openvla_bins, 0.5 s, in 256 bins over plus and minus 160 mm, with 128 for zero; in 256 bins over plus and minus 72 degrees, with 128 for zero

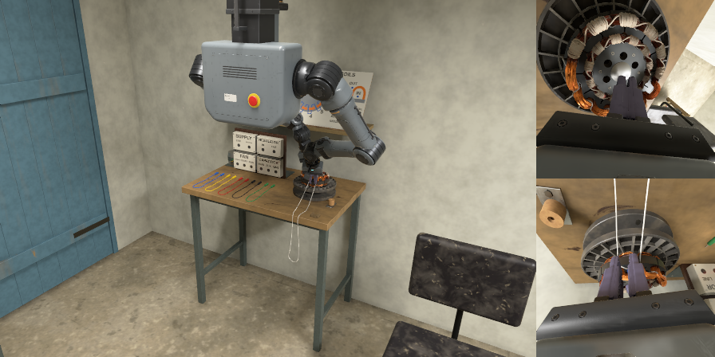R 219 8 2011, 10 62 78, -98 -8 19, 14. L 235 -32 2086, 34 88 32, 90 -20 -38, 3. Base. Camera 869, 0 -93 -37

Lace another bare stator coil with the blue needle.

141 118 103 127 109 120 75 131 107 123 130 121 125 0 128 128 128
